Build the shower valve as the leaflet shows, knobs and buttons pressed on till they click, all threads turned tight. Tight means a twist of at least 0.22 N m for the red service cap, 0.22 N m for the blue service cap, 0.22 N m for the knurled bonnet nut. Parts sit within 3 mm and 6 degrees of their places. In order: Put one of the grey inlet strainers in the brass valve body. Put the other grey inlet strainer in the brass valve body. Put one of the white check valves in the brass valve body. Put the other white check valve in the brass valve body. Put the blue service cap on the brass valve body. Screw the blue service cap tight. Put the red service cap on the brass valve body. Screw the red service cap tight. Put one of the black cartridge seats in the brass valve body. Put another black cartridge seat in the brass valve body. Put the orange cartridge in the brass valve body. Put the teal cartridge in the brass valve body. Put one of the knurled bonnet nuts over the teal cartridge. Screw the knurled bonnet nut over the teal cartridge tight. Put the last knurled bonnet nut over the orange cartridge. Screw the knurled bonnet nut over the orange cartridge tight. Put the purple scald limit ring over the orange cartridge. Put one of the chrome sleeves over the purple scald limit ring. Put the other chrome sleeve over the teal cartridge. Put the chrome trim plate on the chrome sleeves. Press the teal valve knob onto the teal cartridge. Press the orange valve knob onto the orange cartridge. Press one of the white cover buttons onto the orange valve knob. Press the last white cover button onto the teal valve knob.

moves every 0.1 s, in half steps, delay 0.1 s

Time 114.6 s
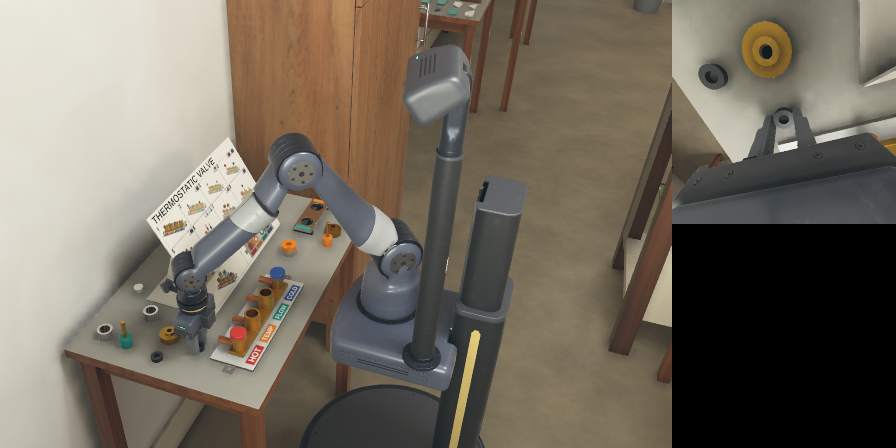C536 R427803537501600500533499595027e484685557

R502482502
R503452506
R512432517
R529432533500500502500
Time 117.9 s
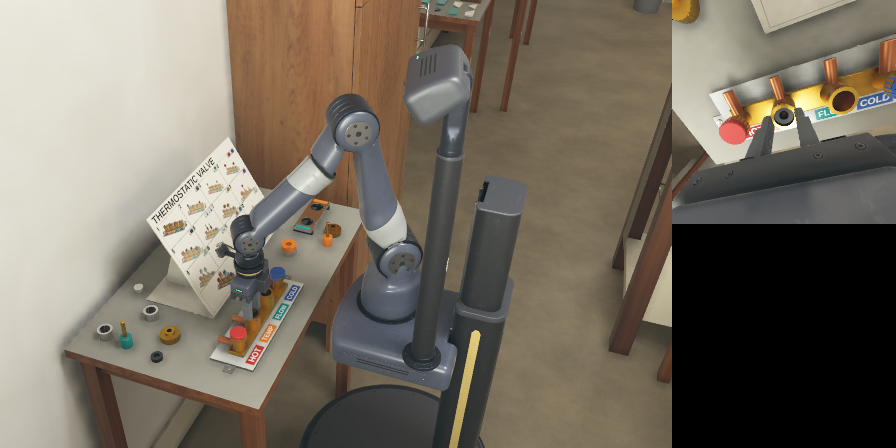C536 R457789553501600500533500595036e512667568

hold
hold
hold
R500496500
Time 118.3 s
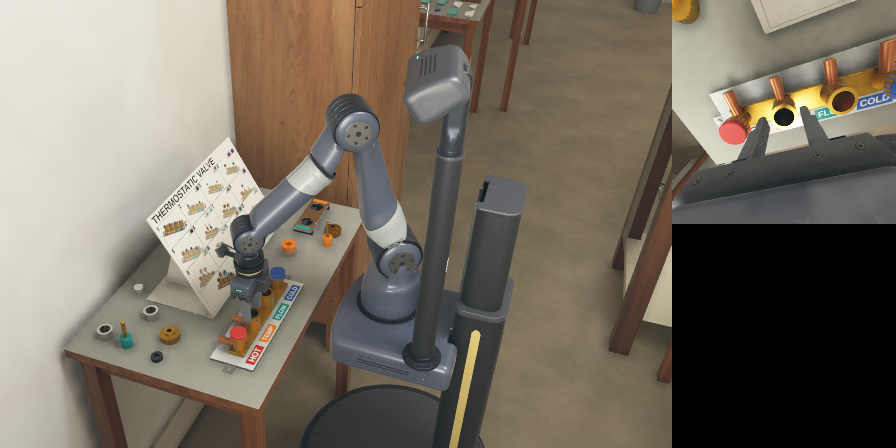C536 R457789553501600500533500595046e512667568

R494480497
R479466493500498500500
R451476484
R424498474500496500500
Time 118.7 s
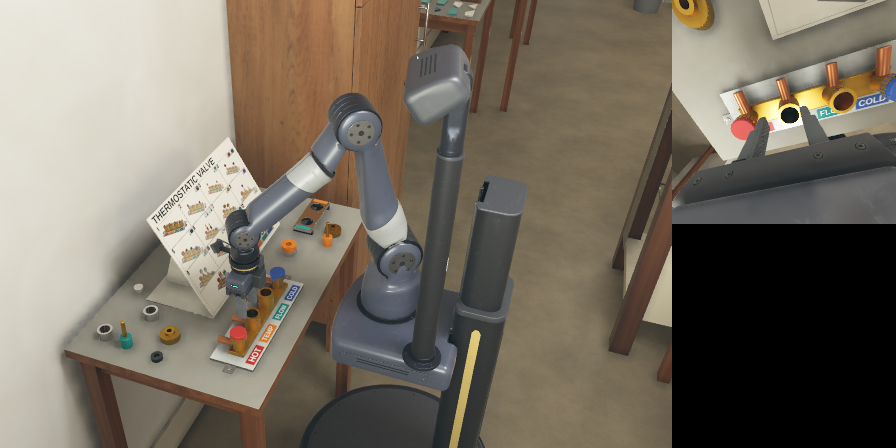C536 R454784551500600500532500595046e514667568

R400514461500494500500
R391524454500492500500
R389530452500492500500
R391532452500492500500
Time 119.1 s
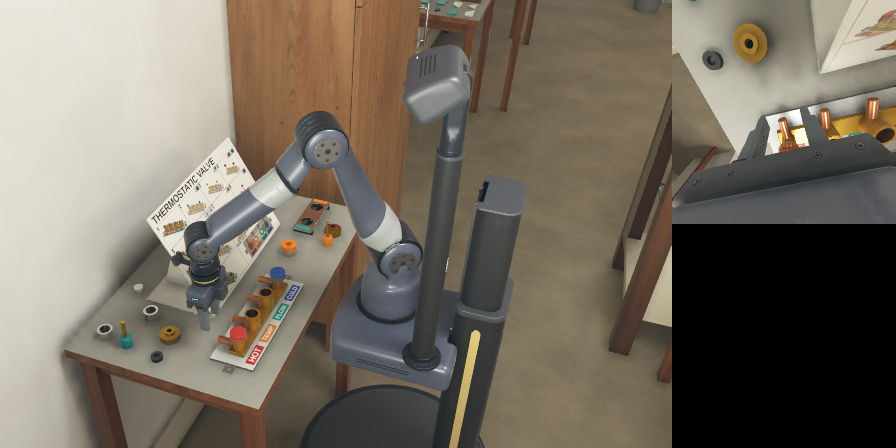C536 R431788542501600501527499596046e497675562

R395532454498492500500
R401534455498492502500
R423532466500492502500
R451528478
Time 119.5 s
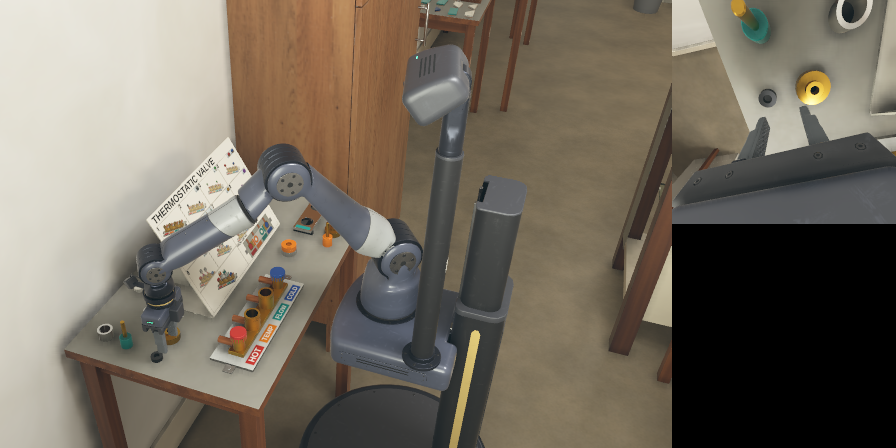C536 R409796531502600500521499598046e478690555

R474516489
hold
hold
hold
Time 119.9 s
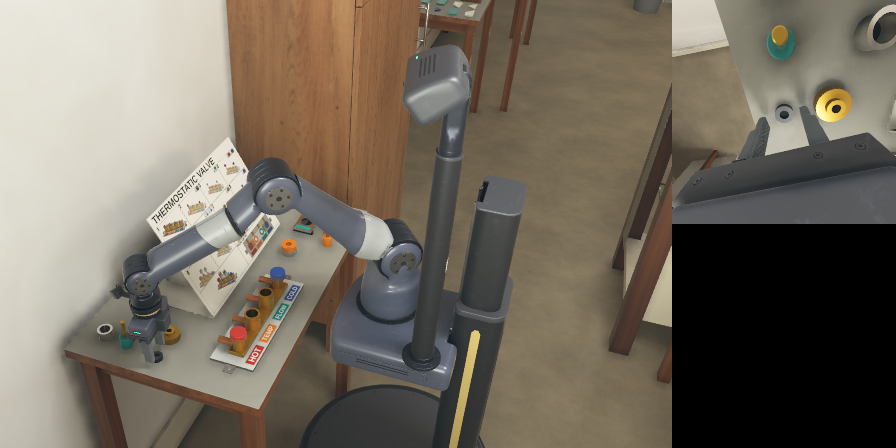C536 R404799529501600501520499598046e473697553

hold
hold
hold
R504498501
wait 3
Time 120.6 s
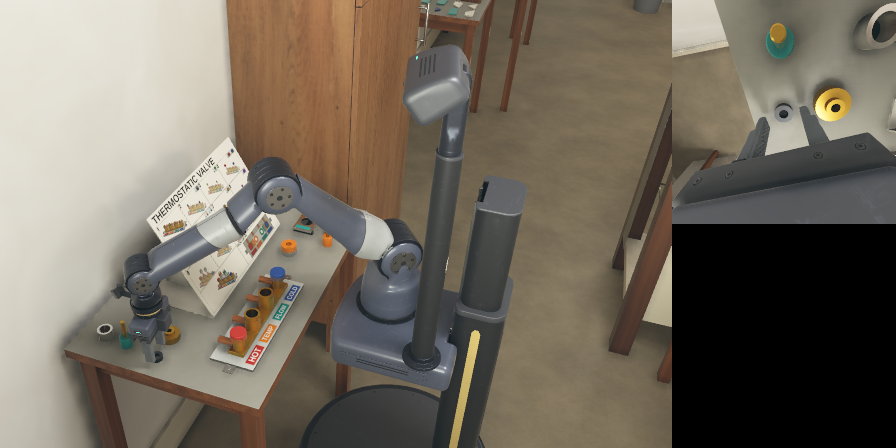C536 R404799529501600501520499598046e473697553

R502516502
R502530502
R502522502
hold
hold
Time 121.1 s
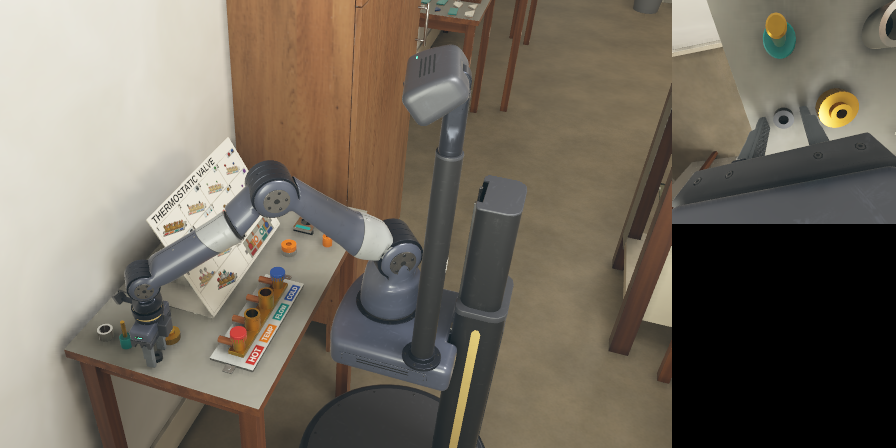C536 R404803529501600501520499598046e472699552

R502498502500500500472
hold
hold
R502498500
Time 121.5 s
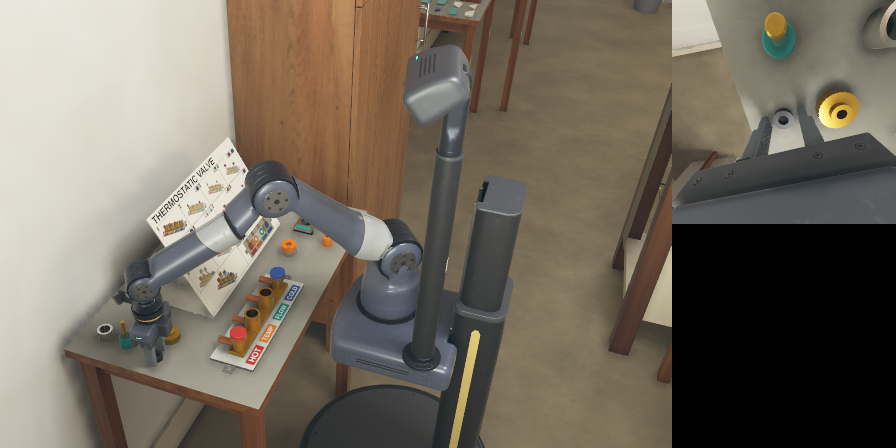C536 R404803529501600501520499598039e471699552

hold
hold
R502494502
R507472505
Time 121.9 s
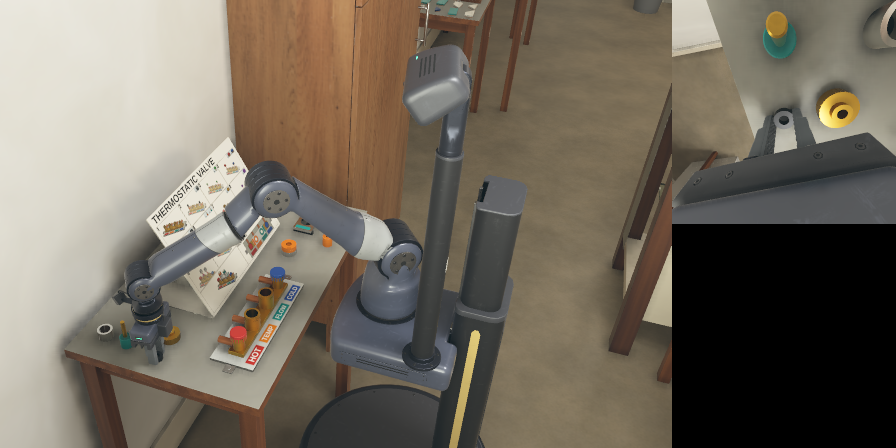C536 R404803529501600501520499598026e471699552

R518450512
R544448530498504500500
R571458549500510500500
R589466563500512500500
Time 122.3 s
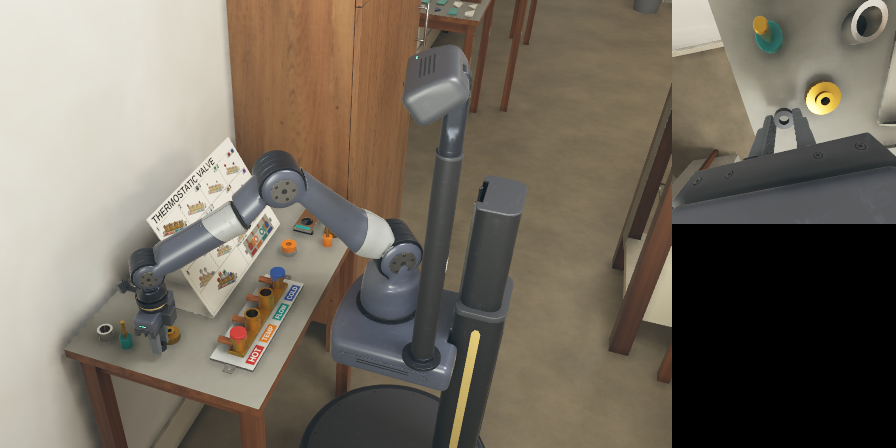C536 R409796532501600500521500598026e477692555

R600472569500512500500
R607474574500512500500
R604474571500512498500
R607478574502514498500
